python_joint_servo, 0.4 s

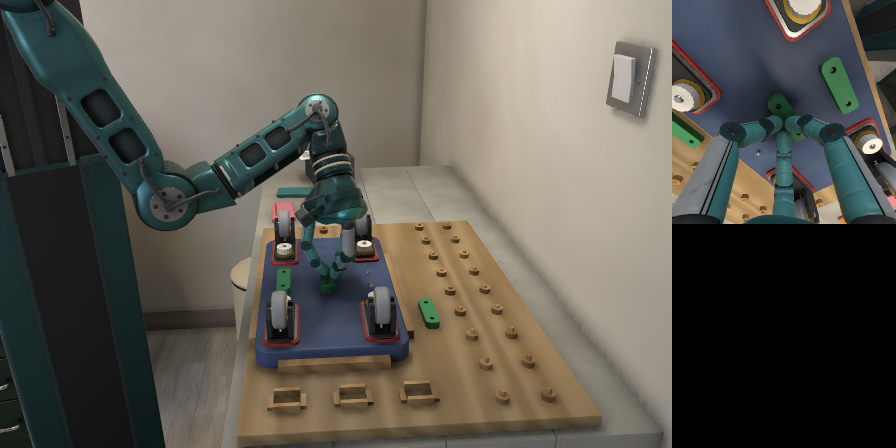R joints -77 17 100 -41 -110 -114, 225 353 879, -4 -5 -100, -99 12 4, 7, tips 0 -12 153, 9 5 152, -12 7 153. Torso joints 705. Base. Camera 922 -138 1323, -75 53 -40, 59 81 -1
arm.servo_j([-1.345, 0.297, 1.751, -0.711, -1.918, -1.996])
arm.gripper.move(0.007)
arm.move_thumb(0.000, -0.012, 0.153)
arm.move_index(0.009, 0.005, 0.152)
arm.move_middle(-0.012, 0.007, 0.153)
torso.move(0.705)
base.move(0.000, 0.000, 0.000)

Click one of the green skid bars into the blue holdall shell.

arm.servo_j([-1.362, 0.267, 1.793, -0.727, -1.910, -1.978])
arm.gripper.move(0.002)
arm.move_thumb(0.000, -0.010, 0.152)
arm.move_middle(-0.009, 0.005, 0.152)
